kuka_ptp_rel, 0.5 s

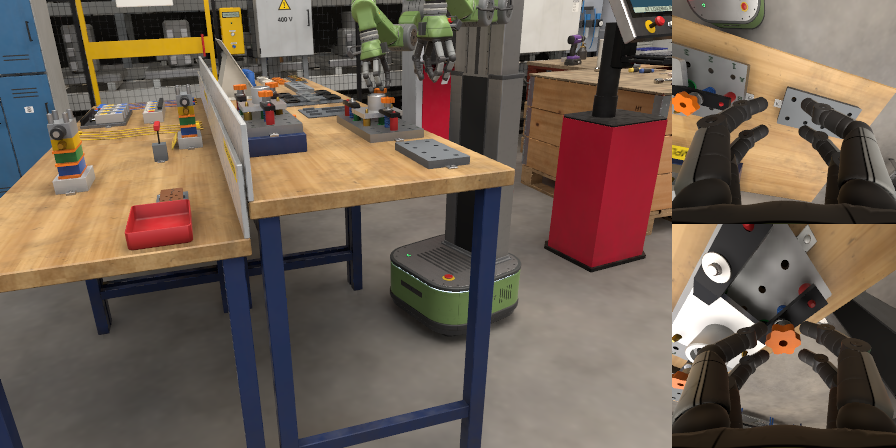R joints -27 -18 63 72 121 162 -73, 392 22 1000, -12 17 -98, -83 -56 0, 35, tips 19 -26 147, 18 25 146, -18 25 146, -18 -27 146. L joints 26 -11 88 37 64 -152 -52, 471 389 1069, 0 0 -100, 0 100 0, 36, tips 19 26 146, 18 -26 146, -18 -27 147, -18 27 147. Torso joints 810. Base. Camera 1422 1514 1225, -46 -81 -37, -86 50 -4

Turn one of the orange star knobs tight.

R: PTP_REL {A1 -5.84, A2 -1.13, A3 0.18, A4 0.44, A5 -4.96, A6 -4.93, A7 6.52}
R: GRIP(37.3)
L: PTP_REL {A1 0.00, A2 -0.10, A3 -0.51, A4 0.48, A5 -0.32, A6 0.37, A7 -0.31}
L: GRIP(36.4)
SET_torso({t1 2.5})
